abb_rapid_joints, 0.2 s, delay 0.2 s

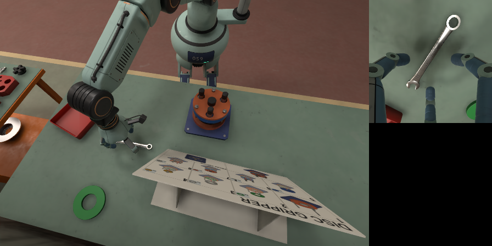R joints 27 54 50 5 68 -17, 577 -304 36, 0 0 -100, 98 -21 0, 75, tips 0 -45 146, 39 23 147, -40 23 147. Torso joints 224. Base. Camera 817 -82 614, -48 -1 -88, 1 100 -2
MoveAbsJ [27.1,53.9,49.8,5.2,67.5,-16.7], vmax, fine, tool0;
g_MoveTo 74.8;
Set_thumb [0.0,-45.4,146.2];
Set_index [39.2,22.6,146.7];
Set_middle [-39.6,22.6,147.0];
Set_torso [224.1];
Set_base [0.0,0.0,0.0];

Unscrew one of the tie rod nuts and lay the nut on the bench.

MoveAbsJ [27.1,54.0,49.7,5.2,67.5,-16.7], vmax, fine, tool0;
g_MoveTo 142.1;
Set_thumb [0.0,-81.7,146.0];
Set_index [71.4,40.8,146.1];
Set_middle [-70.8,40.9,146.4];
